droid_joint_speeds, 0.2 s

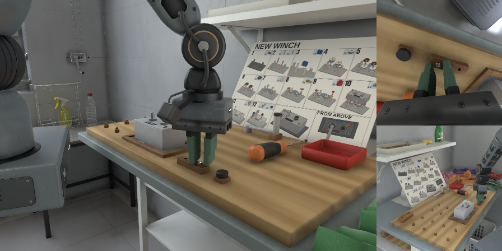R joints 22 24 120 0 36 -71, 419 -143 47, 0 0 -100, -76 65 0, 17. Torso joints 449. Camera 234 -589 219, 33 92 -24, 94 -34 0

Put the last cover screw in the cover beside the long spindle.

[0.00, 0.03, 0.00, -0.01, -0.03, 0.01, 1.00, 0.000]
